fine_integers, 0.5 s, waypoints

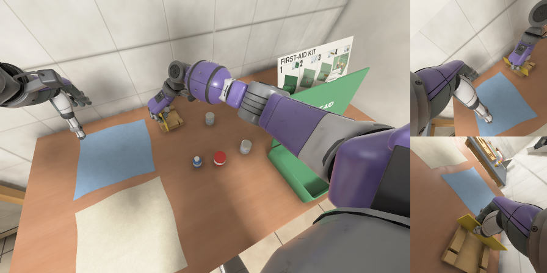R 603 -50 63, 21 2 -98, -8 100 0, 0, tips 15 40 125, 23 54 125, 7 54 126, -10 41 58. L 499 139 263, 1 0 -100, -100 9 -1, 96, tips 15 12 123, 21 -106 124, 4 -106 125, -13 -107 122. Base. Head -25 55. Camera 134 -30 545, 52 -24 -82, -42 -91 0
60311,-5007,6281,-1147,29290,113,0,1522,4033,12470,2341,5445,12526,666,5416,12595,-991,4138,5807,49859,13867,26342,-21127,23187,-44,9600,1507,1200,12308,2107,-10572,12421,399,-10626,12528,-1252,-10685,12157,0,0,0,-4374,9592

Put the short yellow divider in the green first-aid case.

58678,-7459,16931,-752,29288,47,43,1721,5712,11862,2196,4745,12252,520,4430,12123,-991,4226,5632,49839,13863,26359,-21126,23183,-45,9600,1507,1200,12308,2107,-10572,12421,399,-10626,12528,-1252,-10685,12157,-10,-17,0,-4351,9592
